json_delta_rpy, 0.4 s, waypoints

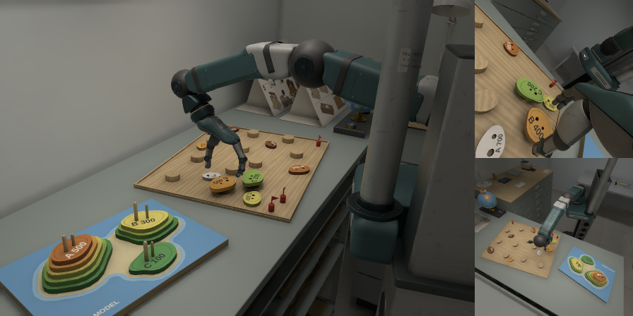R 248 527 77, -10 0 -100, -20 -98 2, 79, tips 15 -1 124, 21 94 125, 4 94 125. Base. Camera -695 246 541, 89 23 -40, 26 -96 3

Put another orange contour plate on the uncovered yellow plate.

{"arm": {"position": {"x": 0.7, "y": 0.2, "z": -40.4}, "rotation": {"roll": 0.0, "pitch": -0.4, "yaw": -0.3}, "thumb": {"thumb_x": 0.1, "thumb_y": 0.0, "thumb_z": 0.0}, "index": {"index_x": -0.1, "index_y": 0.0, "index_z": 0.0}, "middle": {"middle_x": 0.0, "middle_y": 0.2, "middle_z": 0.0}}, "base": {"forward": -0.1, "left": 0.0, "turn_left": 0.0}}
